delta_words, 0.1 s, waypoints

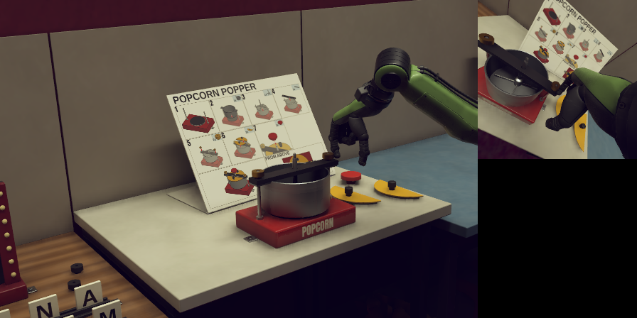R 219 380 1283, 0 100 1, -56 0 83, 41, tips 15 7 124, 16 82 126, 7 44 74, -10 40 66. Base. Camera 528, -1 28 96, 100 5 0

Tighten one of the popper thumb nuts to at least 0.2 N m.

R left 4 down 1 near 2 ccw 1 open 1t501500500i502503500m500500500r500500500 B500500500
